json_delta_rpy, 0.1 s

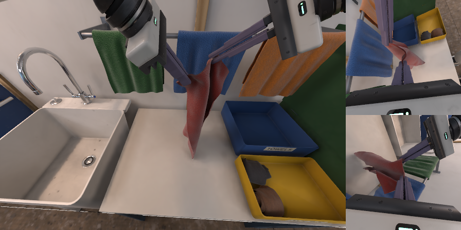R 472 -112 1251, 45 63 -63, 40 49 77, 3. L 445 -34 1202, 31 -55 -78, -93 -3 -36, 3. Base. Head 0 45. Camera 151 0 1358, 71 0 -71, 0 -100 0

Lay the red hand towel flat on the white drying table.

{"right": {"position": {"x": 0.5, "y": 0.0, "z": -0.1}, "rotation": {"roll": 0.5, "pitch": 0.0, "yaw": -3.3}, "grip": 0.00}, "left": {"position": {"x": 2.7, "y": 2.3, "z": 2.9}, "rotation": {"roll": 1.3, "pitch": -2.1, "yaw": 0.9}, "grip": 0.00}}
